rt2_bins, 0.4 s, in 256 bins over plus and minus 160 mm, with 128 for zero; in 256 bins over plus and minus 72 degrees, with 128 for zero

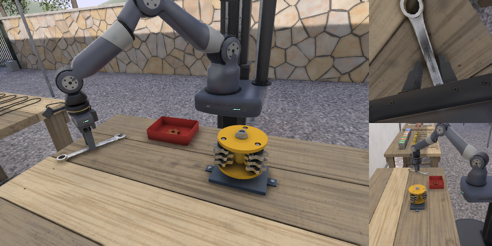R 542 -337 843, -1 0 -100, -46 -89 1, 34. Base. Camera 947 231 1210, -80 -39 -46, -41 91 -7

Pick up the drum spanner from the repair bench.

0 129 128 120 128 128 128 177 128 128 128
